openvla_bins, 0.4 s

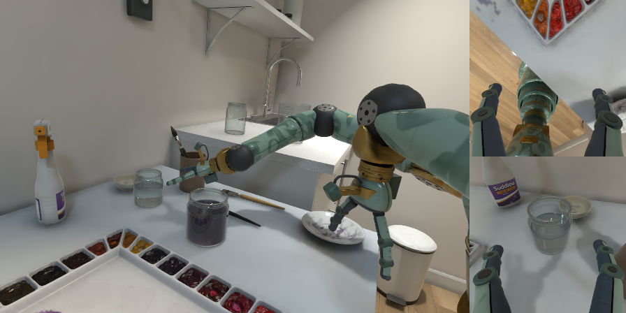R -149 51 681, -94 27 20, 13 -27 96, 83, tips 0 -50 96, 0 49 97. L 160 117 345, -9 96 28, -27 -29 92, 83, tips 0 50 96, 0 -49 97. Camera 1124, 9 -95 -28

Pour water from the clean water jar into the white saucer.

92 149 142 129 126 129 255 128 128 128 128 128 128 128 128 128 128 128 128 255 128 128 128 128 128 128
